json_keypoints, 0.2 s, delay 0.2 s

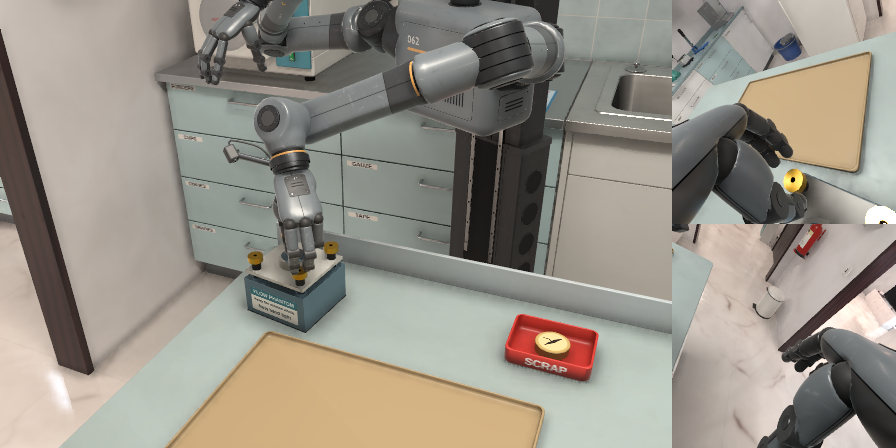R 477 -225 1187, 1 0 -100, 100 0 1, 96, tips 17 -13 122, 29 106 123, 6 107 125, -18 107 121. L 637 184 999, 1 -1 -100, -34 -94 1, 40, tips 17 -19 123, 26 -76 125, 6 -75 124, -13 -40 67. Base. Camera 1141 962 1570, -53 -70 -49, -78 62 -3
{"right": {"points": [476.1, -224.8, 1307.2, 419.0, -225.1, 1186.8, 535.0, -225.2, 1187.7], "thumb": [16.9, -12.6, 122.0], "index": [29.1, 106.0, 123.5], "middle": [5.6, 106.9, 124.6], "ring": [-18.0, 106.8, 121.1]}, "left": {"points": [636.1, 185.1, 1119.1, 626.6, 155.8, 999.3, 646.9, 212.5, 999.0], "thumb": [17.3, -18.5, 123.1], "index": [26.1, -75.6, 125.0], "middle": [5.6, -75.2, 124.4], "ring": [-13.1, -40.5, 66.8]}, "base": [0.0, 0.0, 0.000]}

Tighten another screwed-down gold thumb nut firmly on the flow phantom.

{"right": {"points": [476.2, -225.0, 1307.6, 419.1, -225.2, 1187.2, 535.1, -225.2, 1188.0], "thumb": [16.8, -12.6, 122.0]}, "left": {"points": [634.9, 188.3, 1118.8, 630.2, 158.4, 998.8, 639.2, 218.0, 998.7], "thumb": [17.4, -18.5, 123.1], "index": [26.4, -75.6, 125.0], "ring": [-13.2, -40.5, 66.9]}}
